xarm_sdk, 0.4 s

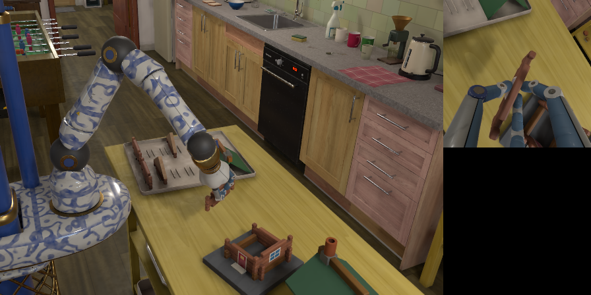R 462 -191 149, 42 34 -84, 54 -84 -8, 15, tips 0 -18 146, 13 7 146, -13 8 145. Base. Camera -30 -1207 900, 38 79 -47, 91 -41 4
arm.set_servo_cartesian([462.5, -191.1, 149.3, -174.8, -32.4, 29.9])
arm.set_gripper_position(92)
arm.move_thumb(0.0, -17.7, 146.3)
arm.move_index(12.5, 7.3, 145.5)
arm.move_middle(-12.6, 8.0, 145.2)
base.move(0.0, 0.0, 0.0)

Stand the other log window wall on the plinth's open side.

arm.set_servo_cartesian([474.1, -288.0, 137.5, -175.2, -32.5, 19.9])
arm.set_gripper_position(3)
arm.move_thumb(0.0, -13.3, 145.1)
arm.move_index(12.1, 3.8, 144.5)
arm.move_middle(-12.4, 5.2, 144.5)
base.move(0.0, 0.1, 0.0)
